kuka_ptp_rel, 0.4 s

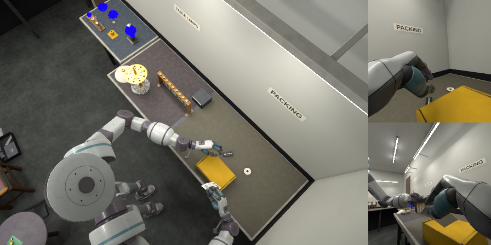R joints 37 64 -60 93 0 63 90, 500 -219 199, -21 91 -35, 51 40 76, 0, tips 22 45 152, 30 63 153, 6 67 154. L joints 36 36 -55 108 -19 -25 91, 677 -31 164, 46 -61 -65, -79 5 -61, 17, tips 21 -39 153, 30 -76 155, 6 -77 154. Torso joints 562. Base. Camera 342 -249 1711, 15 32 -94, 88 -47 -2

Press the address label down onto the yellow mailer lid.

R: PTP_REL {A1 3.18, A2 -8.83, A3 1.41, A4 -7.58, A5 -0.33, A6 0.89, A7 -1.75}
R: SET_thumb({thumb_x -0.7, thumb_y 1.7, thumb_z -0.4})
R: SET_index({index_x 0.1, index_y -1.5, index_z -0.3})
L: PTP_REL {A1 -0.21, A2 -0.16, A3 0.16, A4 0.11, A5 -0.29, A6 -0.29, A7 0.00}
L: GRIP(17.1)
